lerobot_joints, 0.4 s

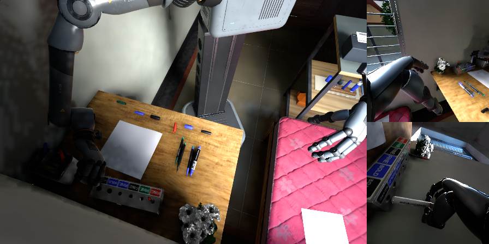R joints 44 93 -111 67 -97 -64 147, 485 -632 145, 81 -48 -33, 57 77 29, 4, tips 17 29 108, 25 56 109, 6 44 69, -13 41 60. L joints 61 75 -81 106 -33 20 150, 522 45 265, -21 -60 -77, -83 52 -18, 96, tips 17 13 122, 29 -106 123, 6 -107 125, -18 -107 121. Torso joints 683. Base. Camera 686 -356 754, -50 10 -86, 21 98 -1
{"right_j1.pos": 43.6, "right_j2.pos": 93.5, "right_j3.pos": -111.4, "right_j4.pos": 67.2, "right_j5.pos": -96.7, "right_j6.pos": -64.4, "right_j7.pos": 146.6, "right_grip.pos": 4, "right_thumb_x.pos": 17.4, "right_thumb_y.pos": 29.4, "right_thumb_z.pos": 108.0, "right_index_x.pos": 24.7, "right_index_y.pos": 55.7, "right_index_z.pos": 109.3, "right_middle_x.pos": 5.6, "right_middle_y.pos": 43.7, "right_middle_z.pos": 68.7, "right_ring_x.pos": -13.3, "right_ring_y.pos": 41.3, "right_ring_z.pos": 60.5, "left_j1.pos": 60.6, "left_j2.pos": 74.5, "left_j3.pos": -80.6, "left_j4.pos": 106.0, "left_j5.pos": -32.9, "left_j6.pos": 20.5, "left_j7.pos": 150.5, "left_grip.pos": 100, "left_thumb_x.pos": 16.9, "left_thumb_y.pos": 12.6, "left_thumb_z.pos": 122.0, "left_index_x.pos": 29.1, "left_index_y.pos": -106.0, "left_index_z.pos": 123.5, "left_middle_x.pos": 5.6, "left_middle_y.pos": -106.9, "left_middle_z.pos": 124.6, "left_ring_x.pos": -18.0, "left_ring_y.pos": -107.0, "left_ring_z.pos": 121.0, "t1.pos": 682.9, "forward.pos": 0.0, "left.pos": 0.0, "turn_left.pos": 0.0}

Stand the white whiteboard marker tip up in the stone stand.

{"right_j1.pos": 38.2, "right_j2.pos": 87.9, "right_j3.pos": -109.8, "right_j4.pos": 62.0, "right_j5.pos": -90.6, "right_j6.pos": -73.6, "right_j7.pos": 141.5, "right_grip.pos": 0, "right_thumb_x.pos": 18.0, "right_thumb_y.pos": 33.3, "right_thumb_z.pos": 106.0, "right_index_x.pos": 24.7, "right_index_y.pos": 52.6, "right_index_z.pos": 107.9, "right_middle_x.pos": 5.6, "right_middle_y.pos": 43.7, "right_middle_z.pos": 68.8, "right_ring_x.pos": -13.4, "right_ring_y.pos": 41.0, "right_ring_z.pos": 59.8, "left_j1.pos": 60.5, "left_j2.pos": 74.6, "left_j3.pos": -80.5, "left_j4.pos": 106.0, "left_j5.pos": -32.8, "left_j6.pos": 20.5, "left_j7.pos": 150.4, "left_grip.pos": 100, "left_thumb_x.pos": 16.8, "left_thumb_y.pos": 12.6, "left_thumb_z.pos": 122.0, "left_index_x.pos": 29.1, "left_index_y.pos": -105.9, "left_index_z.pos": 123.5, "left_middle_x.pos": 5.6, "left_middle_y.pos": -106.9, "left_middle_z.pos": 124.6, "left_ring_x.pos": -18.0, "left_ring_y.pos": -107.0, "left_ring_z.pos": 121.0, "t1.pos": 682.9, "forward.pos": 0.0, "left.pos": 0.0, "turn_left.pos": 0.0}
